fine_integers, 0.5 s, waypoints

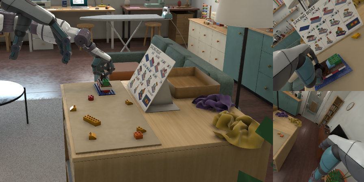R 631 -367 486, -1 0 -100, 100 0 -1, 119, tips 21 -14 152, 30 130 154, 6 130 155. L 689 689 93, -2 1 -100, -96 -28 2, 13, tips 25 -34 134, 27 -80 136, 9 -56 79. Base. Camera 909 -1314 736, -1 94 -35, 100 2 2
63125,-36657,48593,-22140,-22244,139,11900,2130,-1356,15192,2994,12957,15361,575,13026,15452,68868,68934,9298,25066,-18801,-336,1303,2540,-3418,13354,2650,-7960,13552,887,-5562,7860,0,0,0

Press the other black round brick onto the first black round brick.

63189,-36603,48572,-22140,-22243,150,11900,2124,-1353,15192,2996,12954,15362,572,13023,15453,68729,69034,8244,25029,-18816,-375,0,2614,-4816,12766,2883,-6451,12872,885,-5560,7871,-7,-13,-3
